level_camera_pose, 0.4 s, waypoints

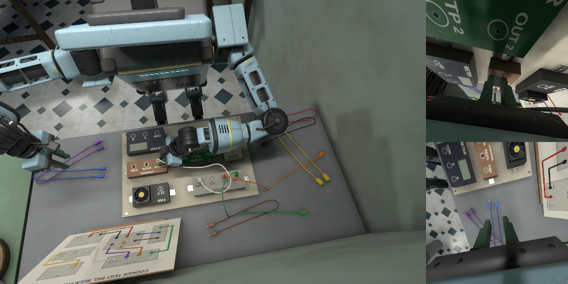R -486 708 243, 17 98 2, 16 0 -99, 25. L -209 872 302, -62 78 -10, 16 0 -99, 16. Base. Camera 932, 0 91 40, 100 0 0
R379677311517598502516500401025 L448718326438578490516500401016 B500500500

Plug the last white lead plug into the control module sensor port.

L448718326439578490516500401000
